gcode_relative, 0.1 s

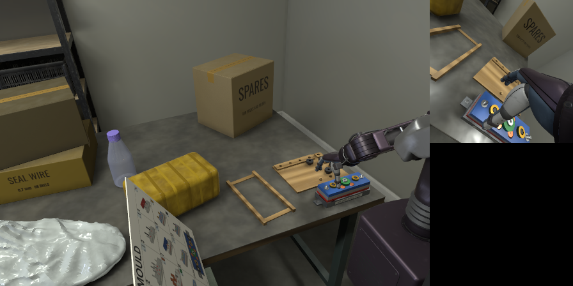R 466 -79 97, 5 1 -100, 98 17 5, 81, tips 13 -9 104, 20 88 105, 5 89 105, -8 34 55, -18 33 50. Base. Camera -256 405 741, 84 -14 -52, -20 -98 -7

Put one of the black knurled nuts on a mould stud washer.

G91 G1 X6.9 Y-3.6 Z-0.7 A0.0 B0.0 C2.8 S73.4
M100 (middle) 0.0 -0.5 -1.0
